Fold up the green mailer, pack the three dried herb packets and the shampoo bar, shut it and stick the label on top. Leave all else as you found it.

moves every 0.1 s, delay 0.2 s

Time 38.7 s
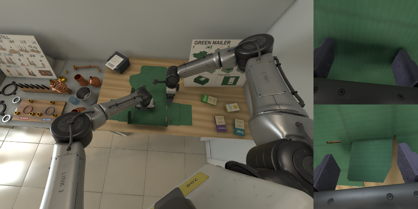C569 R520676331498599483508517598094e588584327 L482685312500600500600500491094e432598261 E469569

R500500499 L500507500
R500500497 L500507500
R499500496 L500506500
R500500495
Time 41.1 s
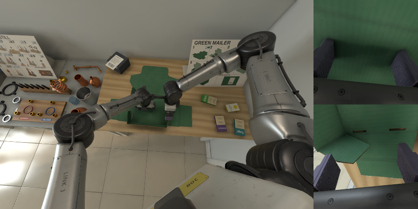C569 R517666299498598478508522597094e587582328 L482686312500600500600500491094e433599261 E469569

hold
R503493515500502499460
R504486530500506498460
R504488534499518495460
R504495528498530492500e506495499
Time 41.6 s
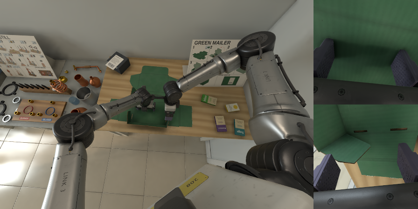C569 R517664303498598478511522597094e589580328 L482686312500600500600500491094e433599261 E469569

R504499526498536490460e502496500
R503500527498538490460e501497500
R503500527497538490460e500499500
R503500526497537490467e500500500
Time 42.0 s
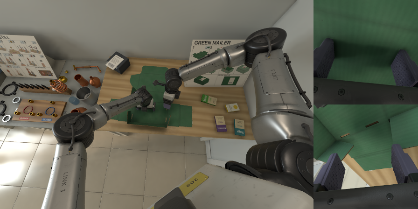C569 R518661314500597476547521586072e591578327 L482686312500600500600500491094e433599261 E469569

R503500527498537490500e500500500
R503501527498537490500e500500500
R503501527497537491500e497499501
R502503524496536491500
